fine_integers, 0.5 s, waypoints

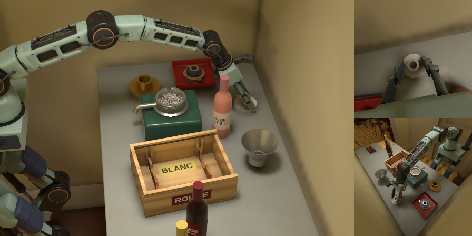R 846 71 43, 49 4 -87, 9 -100 0, 56. Base. Camera 407 -1457 1373, 9 73 -67, 99 -12 1
84634,7067,4286,-30183,-1305,-7944,5641,0,0,0

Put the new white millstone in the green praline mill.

84628,7040,4255,-30108,-1263,-7920,20,-45,-27,2
